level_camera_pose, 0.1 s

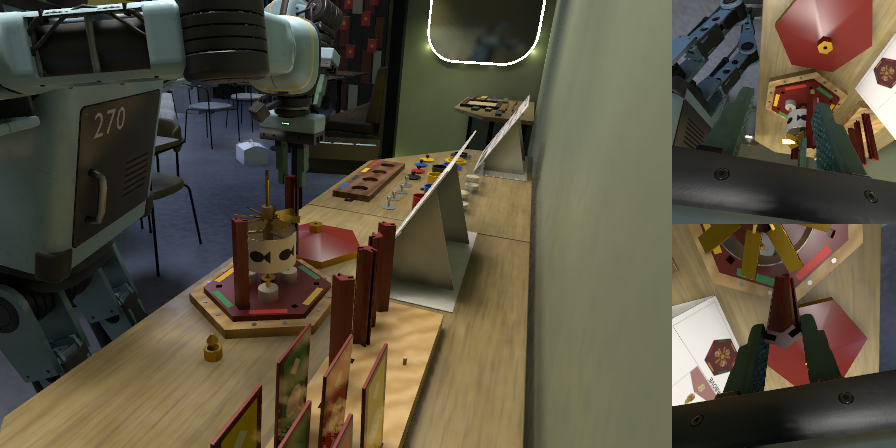R -72 256 868, 1 100 -1, -92 1 39, 28. L -65 148 1161, -17 91 -39, 91 -1 -41, 50. Base. Camera 468, 2 37 93, 100 -4 0
R482564467501600499408501539028 L484537540483591461591499459050 B500500500

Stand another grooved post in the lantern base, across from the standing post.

R481564467500600499407501537000
